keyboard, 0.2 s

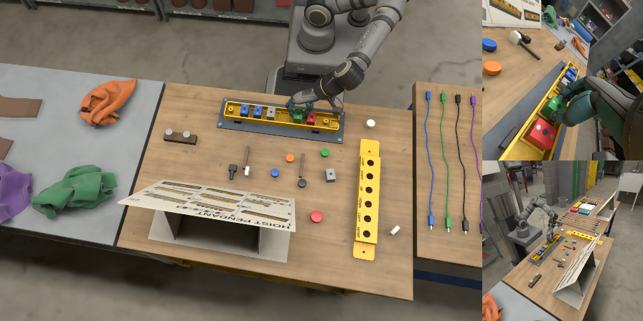R 119 979 563, -9 99 -11, -98 -7 19, 20, tips 13 23 104, 20 55 105, 6 56 105. Base. Camera 1035, -6 92 38, 100 7 0

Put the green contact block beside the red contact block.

> f3 s1 x15
